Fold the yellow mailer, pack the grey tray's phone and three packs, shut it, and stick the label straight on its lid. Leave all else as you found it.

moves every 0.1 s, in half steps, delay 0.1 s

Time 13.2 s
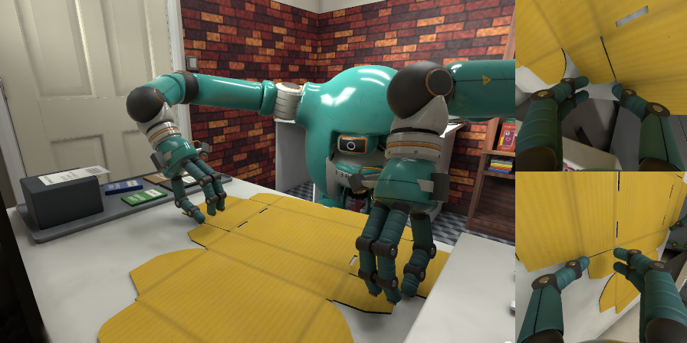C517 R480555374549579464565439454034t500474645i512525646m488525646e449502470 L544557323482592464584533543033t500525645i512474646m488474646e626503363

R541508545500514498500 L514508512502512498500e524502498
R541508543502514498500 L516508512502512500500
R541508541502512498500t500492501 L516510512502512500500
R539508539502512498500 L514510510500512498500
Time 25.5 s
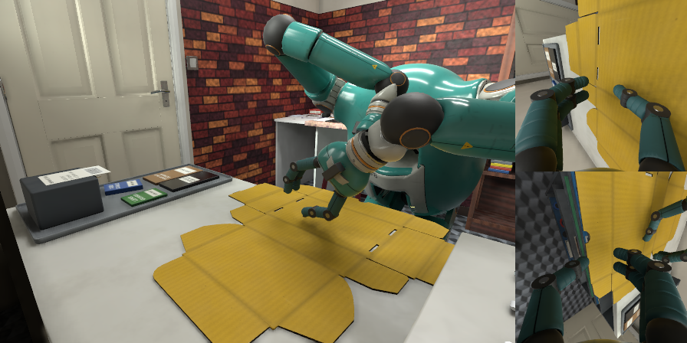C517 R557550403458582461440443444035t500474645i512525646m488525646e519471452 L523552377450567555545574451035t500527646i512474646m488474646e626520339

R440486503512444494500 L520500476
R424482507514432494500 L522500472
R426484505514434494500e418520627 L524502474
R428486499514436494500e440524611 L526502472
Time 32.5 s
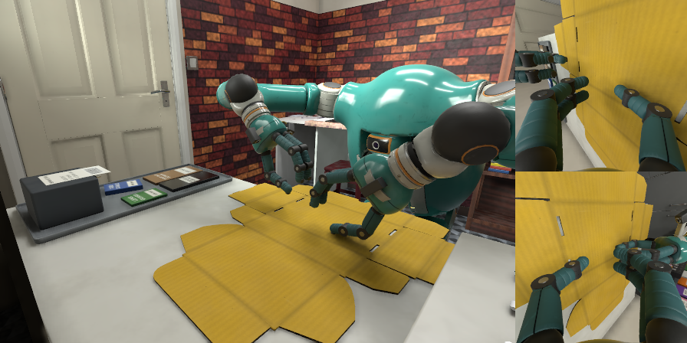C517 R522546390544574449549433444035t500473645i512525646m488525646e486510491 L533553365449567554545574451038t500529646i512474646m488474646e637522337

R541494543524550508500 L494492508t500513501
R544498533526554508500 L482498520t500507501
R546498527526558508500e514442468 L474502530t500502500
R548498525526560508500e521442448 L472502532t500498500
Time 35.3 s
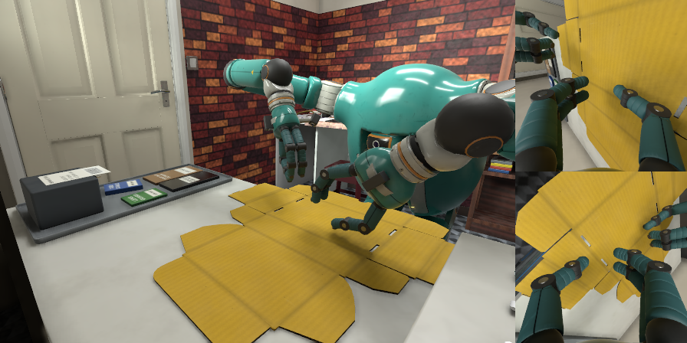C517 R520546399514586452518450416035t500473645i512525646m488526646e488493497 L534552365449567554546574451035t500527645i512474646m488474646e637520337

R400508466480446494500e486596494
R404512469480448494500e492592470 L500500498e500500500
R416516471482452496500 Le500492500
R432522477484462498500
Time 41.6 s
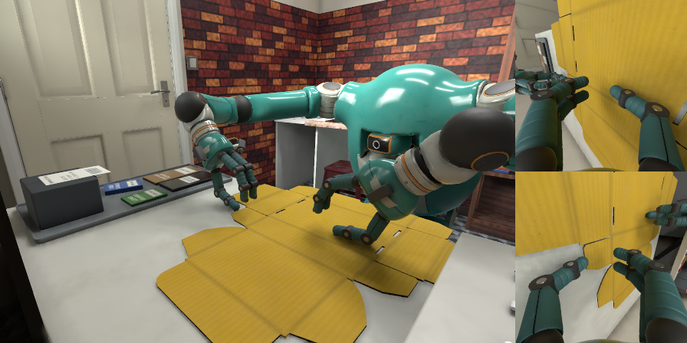C517 R495555385547574451552432448037t500472644i512526646m488526646e487521485 L534555363448567552547574452030t500522643i512474646m488474646e639522337

Rt500487503 Lt500521504
Rt500488503
Rt500489503 Lt500522504
Rt500489504
Rt500490504 Lt500523505
R506520494t500490504 Lt500523505
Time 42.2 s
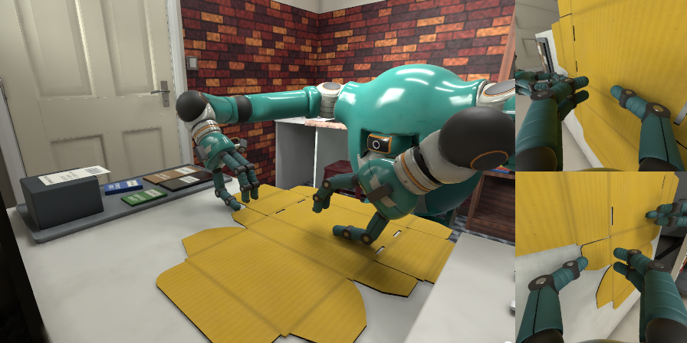C517 R495555385546574452552433447036t500472645i512526646m488526646e487520484 L534555363448567552547574452031t500522643i512474646m488474646e639522337

R506512492t500490503 Lt500524504
R508502490t500491503 Lt500524504
R510494490498500496500
R508492490t500496501
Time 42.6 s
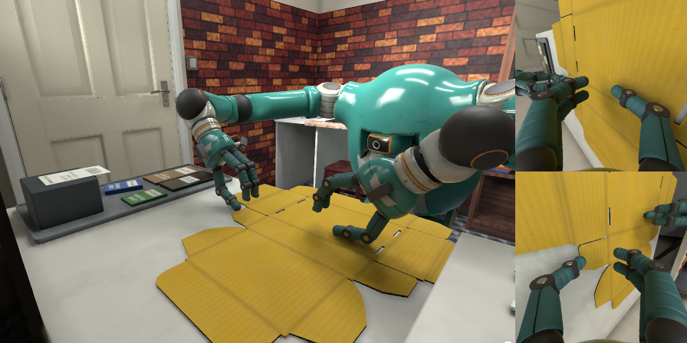C517 R496553384547574452552433447043t500466647i512526646m488526646e487520484 L534555363448567553547574452031t500523644i512474646m488474646e639522337

R506498494498500496500t500500501 Lt500525504
Rt500503499
Rt500506499
Rt500508498 Lt500525504
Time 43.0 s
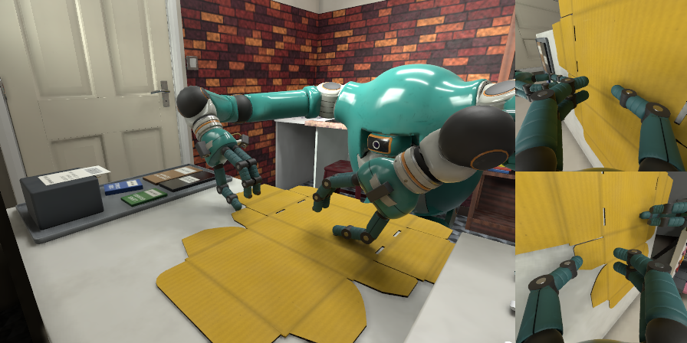C517 R496552384547574451551432447044t500464648i512526646m488526646e487520484 L534555363448567553547574452032t500523644i512474646m488474646e639522337

R498502500t500509498 L498524504
R492500506t500510498e498494508 L498510504
R486502512t500510498 L500496504t500525503
R486502512500500500500 L502486502
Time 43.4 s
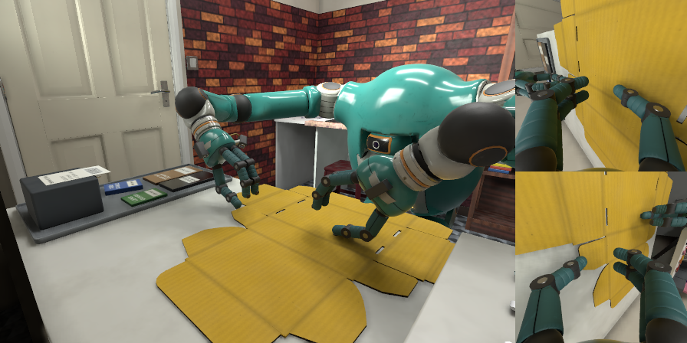C517 R495552385548573451551432448036t500472646i512526646m488526646e487519485 L534554364448567553547574452037t500528646i512474646m488474646e638521337

R492502508502500500500t500501500 L504484500t500517501
R496500504t500498500 L502492498t500511500
Lt500503499
Lt500499499
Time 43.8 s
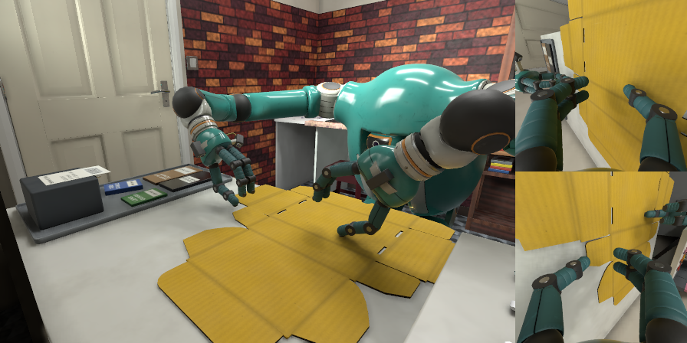C517 R493553387548574452551432447034t500475645i512526646m488526646e487519486 L534550364448567554547575453051t500542648i512474646m488474646e638520337

Lt500495499
Lt500493499
Lt500489499
Lt500490499
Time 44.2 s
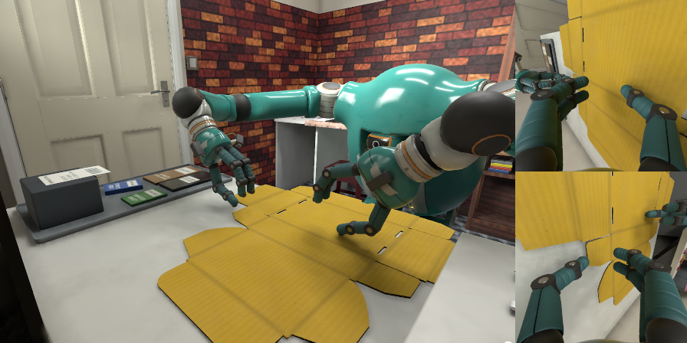C517 R493553387548573452551432447035t500474645i512526646m488526646e487519486 L534551364448567554547575453045t500536646i512474646m488474646e638520337

Lt500492499
L500502500
R502510498 L502512500
R504518496502498502500 L502524500
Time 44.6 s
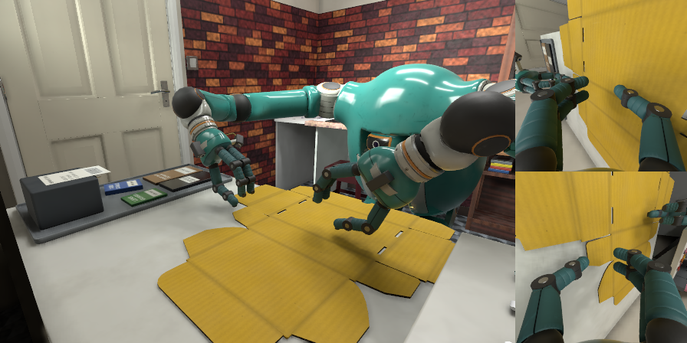C517 R493553386548573452551432447035t500474645i512526646m488526646e487519486 L534551364448567554547575453036t500527645i512474646m488474646e638520337

R504516498 L500530500498500500500
R502506498500500502500 L500530498
R504504496t500499501 L502522500
R508504492 Lt500506502
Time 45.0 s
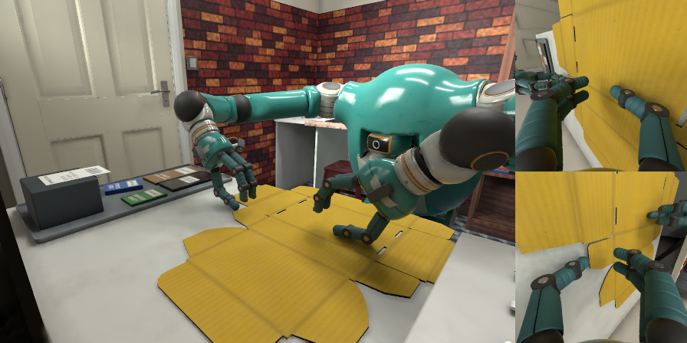C517 R494555386547574452552433447034t500474645i512526646m488526646e487520485 L535556363448567553547574452029t500520643i512474646m488474646e639522337

R512504488 Lt500509503
R512504486 Lt500510503
Lt500512503
R506504492 Lt500513504
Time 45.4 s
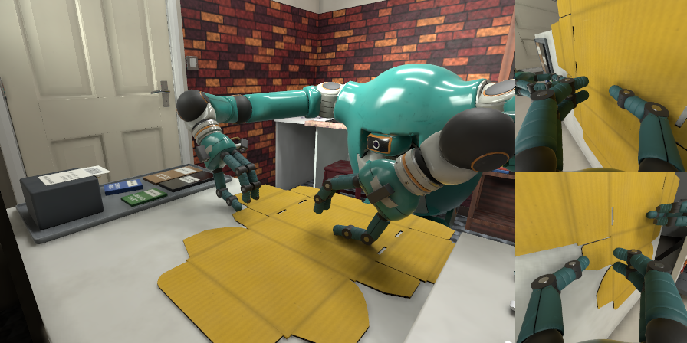C517 R495555385546575452552434447035t500473645i512526646m488526646e487520484 L535556363448567553547574452029t500520643i512474646m488474646e639523337

Lt500514504
Lt500515504
R506506494 Lt500515504
Lt500516504
Lt500517503
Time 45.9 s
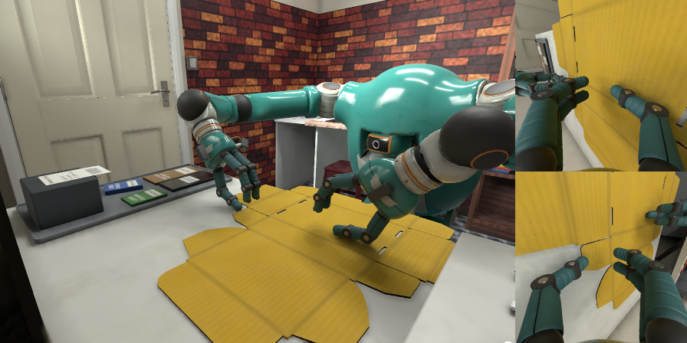C517 R496555384546575453553434447036t500473645i512526646m488526646e487520484 L534555363448567553547574452031t500522644i512474646m488474646e639522337

R506498494 Lt500517503
R506488494 Lt500518503
R506480492 Lt500519503
R506474492498500496500t500503500
R508472490496500496500t500505499 Lt500520503
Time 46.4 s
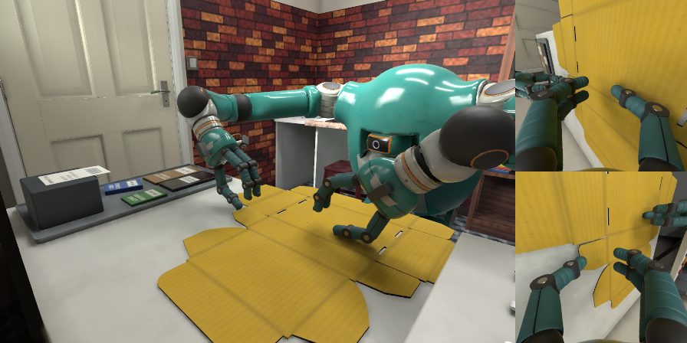C517 R496552384546575453553434447039t500470646i512526646m488526646e487519483 L534555363448567553547574452031t500523644i512474646m488474646e639522337

R512474488496498496500t500506499 Lt500520503
R510482488t500507499 Lt500521503
hold
R506500492498500498500t500508498 Lt500521503
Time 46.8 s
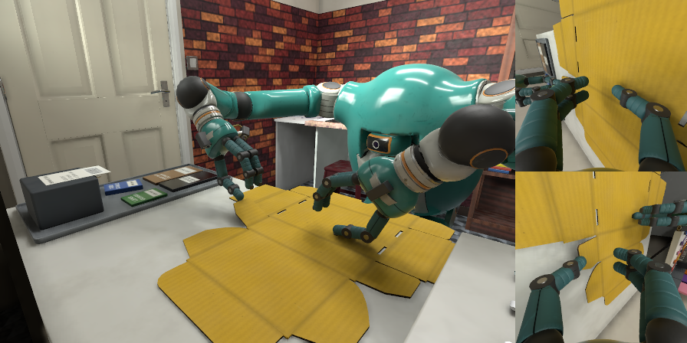C517 R497547383547574452552432448039t500470646i512526646m488526646e488517482 L534555364448567553547574452033t500524645i512474646m488474646e639522337

hold
Rt500508498 Lt500521503
hold
Lt500521503
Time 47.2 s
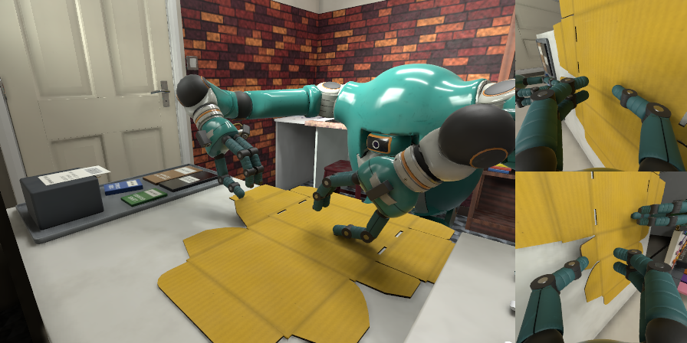C517 R497547383547574452552432448035t500473645i512526646m488526646e488517482 L534555364448567553546574452033t500525645i512474646m488474646e639522337

Rt500504500
hold
Rt500502501 Lt500521503
R508504490
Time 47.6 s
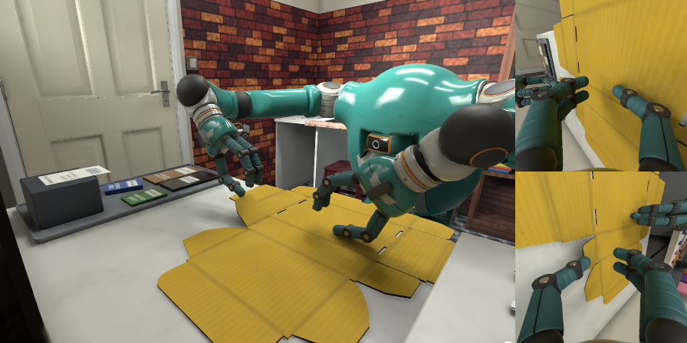C517 R497546383547574452552432448032t500476645i512526646m488526646e488517482 L534555364448567553546574452033t500525645i512474646m488474646e639522337

R518494480496500496500t500501501e502498494
R528484468494500494500e504494484
R539484461t500501500
R533484464t500498500
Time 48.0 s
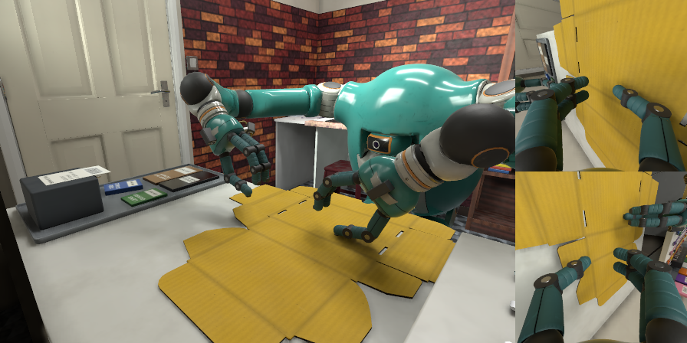C517 R501544379549572450550430449032t500476646i512526646m488526646e488516481 L534554363448567553546574452034t500525645i512474646m488474646e639522337

R531490466t500497500
R533496462
R533504462498500498500
R531514464
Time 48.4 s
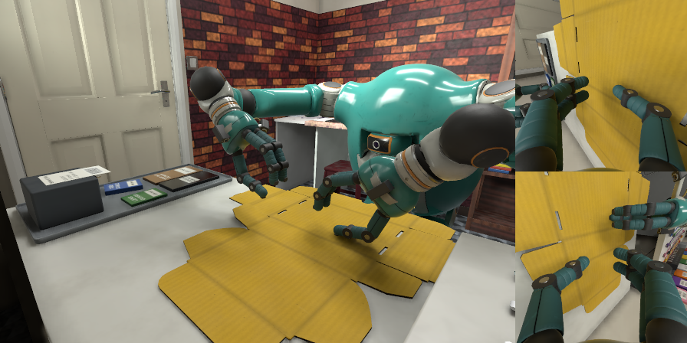C517 R509542371549571450550430449035t500474646i512526646m488526646e490515474 L534554363448567553546574452034t500526645i512474646m488474646e639522337

R524526470498500496500 Lt500520503
R520538476496500496500e506520490
R514546482494500496500e502524498
R512542490496500496500 Le502502500
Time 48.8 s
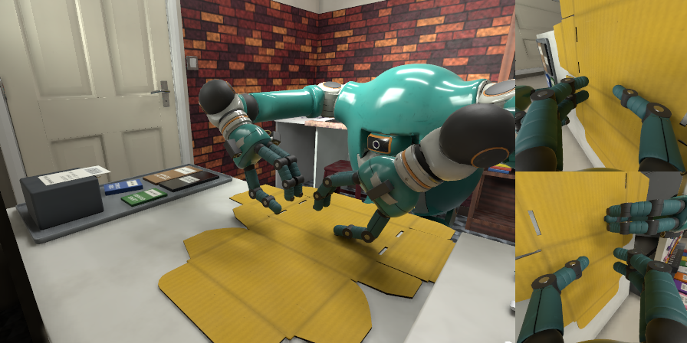C517 R514548366551569448548427451035t500474646i512526646m488526646e492518470 L534554363448567553547574452034t500526645i512474646m488474646e639522337

R516520514500500500500 Lt500519503
R521488538502500504500
R523474550504500504500
R521476548506500504500
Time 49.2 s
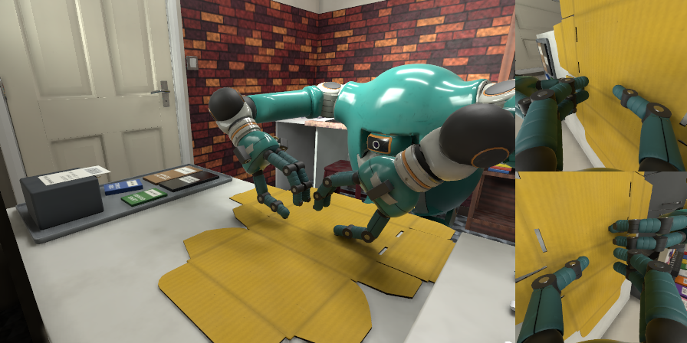C517 R518550371551569448549428451035t500474646i512526646m488526646e491520474 L534554363448567553547574452034t500526645i512474646m488474646e639521337

R512486528
hold
hold
hold
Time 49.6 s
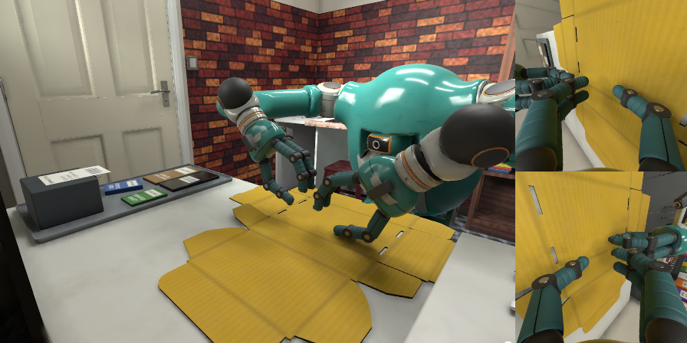C517 R521547376549571450550429450035t500474646i512526646m488526646e489517479 L534554363448567553547574452034t500525645i512474646m488474646e639521337

Lt500518503
hold
hold
R498502498
hold
R498502498
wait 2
R460500513502500500500
R422498529504500502500 Lt500518503
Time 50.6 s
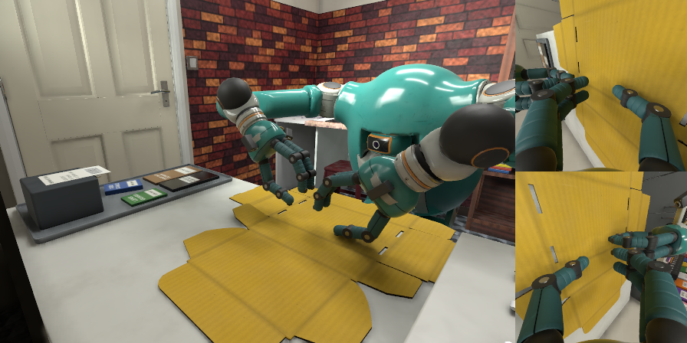C517 R521547376550571450550429450035t500474646i512526646m488526646e489518479 L534555363448567553547574452034t500525645i512474646m488474646e639521337

R405498537504500504500e492490526
R409500535504500504500e494488520
R418506531e496496516
R430516525504498502500e500502510
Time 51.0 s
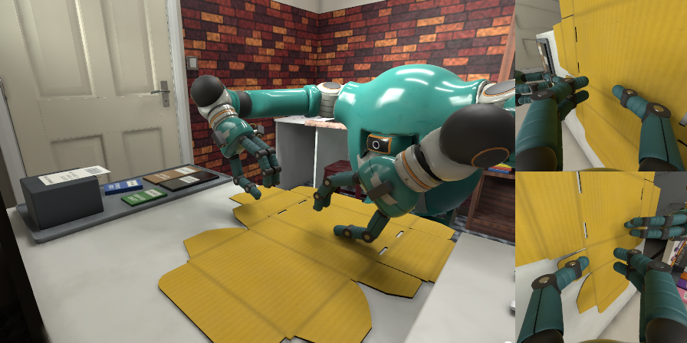C517 R503546383548573452552432448035t500474646i512526646m488526646e487516484 L534555363448567553547574452033t500525645i512474646m488474646e639521337

R458532515
R484538506
R496528500 Lt500518503
hold
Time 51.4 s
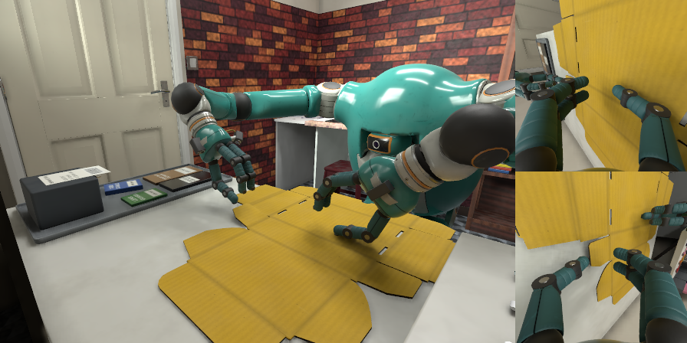C517 R493552387548574453553433447035t500474646i512526646m488526646e487518485 L534555363448567553547574452033t500525645i512474646m488474646e639521337

hold
R500502498
hold
R502510496496500496500
R504516492492502492500
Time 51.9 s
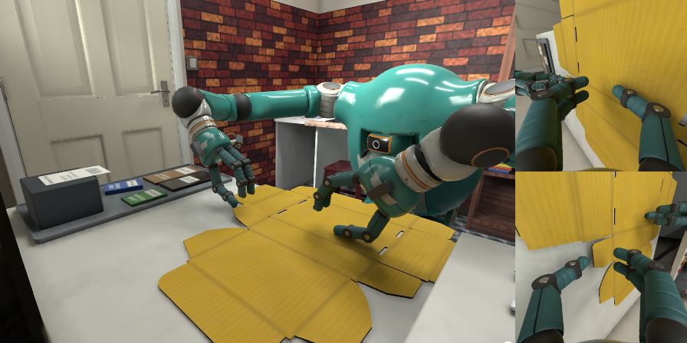C517 R493553387547574453553433447035t500474646i512526646m488526646e487519485 L534555363448567553547574452033t500525645i512474646m488474646e639521337

R508512488
R510502486498500498500
R510488484
R508474486
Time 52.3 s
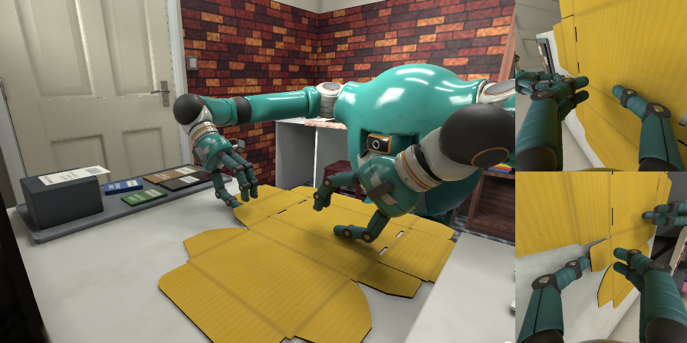C517 R495555385550571450550429450035t500474646i512526646m488526646e487521485 L534555363448567553547574452033t500525645i512474646m488474646e639521337

R510470486
R514472482
R518474478
R520480478 Lt500517502
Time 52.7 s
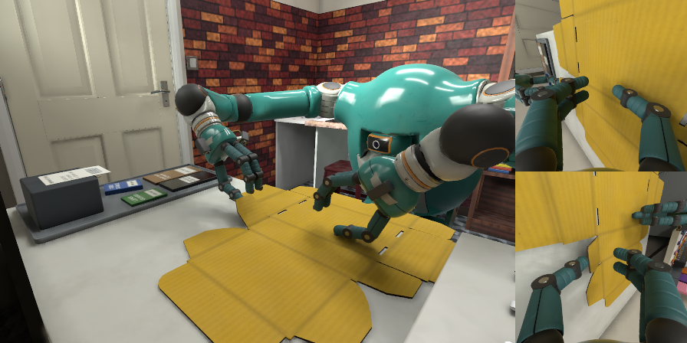C517 R498549382550571450550429450036t500473646i512526646m488526646e488519482 L534555363448567553547574452033t500525645i512474646m488474646e639521337

R514488484
hold
Lt500518503
Rt500501499
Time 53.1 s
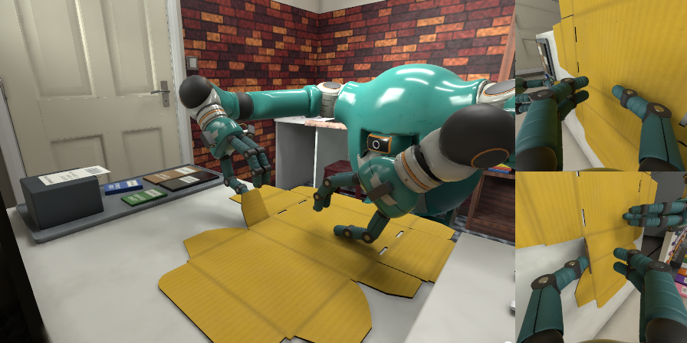C517 R501546379550571450550429450036t500473646i512526646m488526646e488518480 L534555363448567553547574452033t500525644i512474646m488474646e639521337

R502502496
R514494482e504490490
R528486468e508486476
R537486461t500501500e511486466
R537494461 Lt500518504
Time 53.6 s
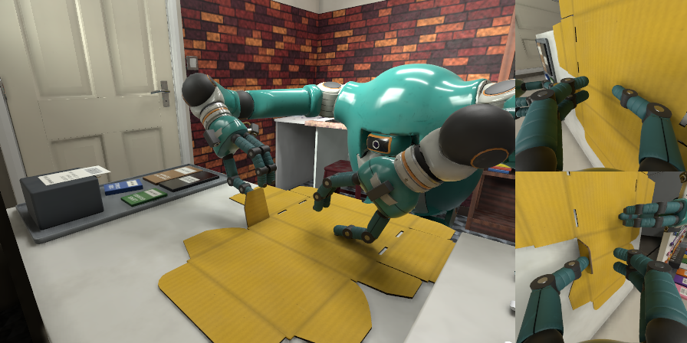C517 R504544376550571450550429450035t500473645i512526646m488526646e489516477 L534555363448567553547574452033t500525644i512474646m488474646e639521337

R535498463
R531506466498500498500 Lt500519504
R524522472496500498500
R518538478496500496500
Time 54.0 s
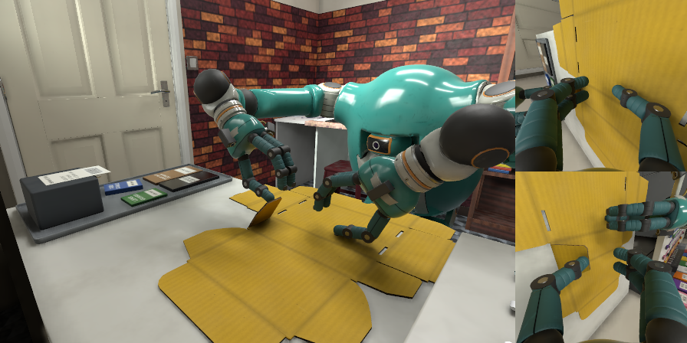C517 R512544367551570450550429450035t500474645i512526646m488526646e492517469 L534555363448567553547574452033t500525645i512474646m488474646e639522337

R512546484496500496500t500501501
R510544490496500496500t500500501
R516518514500500500500t500499501
R521490538
